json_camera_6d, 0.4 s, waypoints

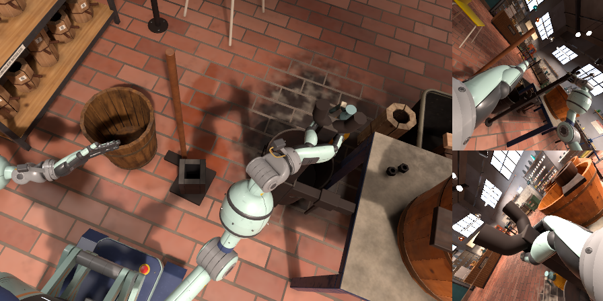R 250 -71 787, 35 -80 48, 93 37 -7, 17, tips 15 31 124, 21 66 125, 4 61 125, -12 72 122. L -370 63 946, 89 44 -13, -45 80 -40, 28, tips 55 -104 75, 26 -140 101, 5 -154 102, -18 -145 97. Camera 1719, 7 -39 -92
{"right": {"position": [0.250, -0.071, 0.787], "rotation": [0.122, -0.472, -0.873, 0.928, 0.366, -0.068], "gripper": 0.017, "thumb": [0.015, 0.031, 0.124], "index": [0.021, 0.066, 0.125], "middle": [0.004, 0.061, 0.125], "ring": [-0.012, 0.072, 0.122]}, "left": {"position": [-0.370, 0.063, 0.946], "rotation": [0.076, -0.412, -0.908, -0.451, 0.798, -0.400], "gripper": 0.028, "thumb": [0.055, -0.104, 0.075], "index": [0.026, -0.140, 0.101], "middle": [0.005, -0.154, 0.102], "ring": [-0.018, -0.145, 0.097]}}

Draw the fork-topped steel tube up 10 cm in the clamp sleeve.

{"right": {"position": [0.251, -0.073, 0.784], "rotation": [0.122, -0.472, -0.873, 0.928, 0.367, -0.069], "gripper": 0.000, "thumb": [0.019, 0.065, 0.108], "index": [0.020, 0.044, 0.117], "middle": [0.004, 0.049, 0.120], "ring": [-0.013, 0.065, 0.120]}, "left": {"position": [-0.371, 0.063, 0.946], "rotation": [0.076, -0.412, -0.908, -0.451, 0.798, -0.400], "gripper": 0.029, "thumb": [0.055, -0.104, 0.075], "index": [0.027, -0.143, 0.098], "middle": [0.005, -0.154, 0.102], "ring": [-0.018, -0.145, 0.097]}}
